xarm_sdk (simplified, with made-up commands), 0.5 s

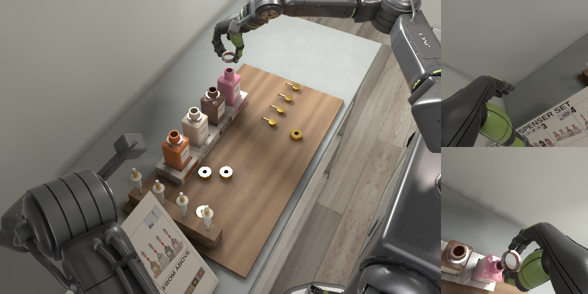R 595 -323 210, 0 0 -100, 98 -18 0, 33, tips 15 22 124, 23 70 125, 6 71 125, -10 43 57, -22 41 52. L 467 354 411, 0 0 -100, -100 0 0, 96, tips 15 12 123, 21 -106 124, 4 -106 125, -13 -107 122, -28 -104 102. Base. Camera 158 455 920, 32 -54 -78, -86 -51 -1
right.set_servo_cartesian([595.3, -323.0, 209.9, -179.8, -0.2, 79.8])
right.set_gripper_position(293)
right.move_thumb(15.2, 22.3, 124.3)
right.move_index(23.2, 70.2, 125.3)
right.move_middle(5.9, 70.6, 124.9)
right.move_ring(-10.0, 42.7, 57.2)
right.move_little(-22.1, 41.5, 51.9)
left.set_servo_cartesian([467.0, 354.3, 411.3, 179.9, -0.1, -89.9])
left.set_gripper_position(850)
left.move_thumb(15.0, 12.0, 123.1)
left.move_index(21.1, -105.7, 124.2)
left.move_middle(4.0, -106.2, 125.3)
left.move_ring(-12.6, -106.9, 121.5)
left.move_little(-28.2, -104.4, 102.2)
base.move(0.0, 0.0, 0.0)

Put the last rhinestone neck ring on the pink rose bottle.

right.set_servo_cartesian([594.8, -324.5, 175.6, -179.4, -1.6, 79.8])
right.set_gripper_position(157)
right.move_thumb(14.8, 28.4, 123.3)
right.move_index(22.9, 67.8, 124.9)
right.move_middle(6.4, 67.1, 124.3)
right.move_ring(-10.1, 42.7, 57.2)
right.move_little(-21.1, 41.7, 51.1)
left.set_servo_cartesian([467.0, 354.1, 411.3, 179.9, -0.2, -89.9])
left.move_thumb(15.0, 11.9, 123.1)
base.move(0.0, 0.1, 0.0)
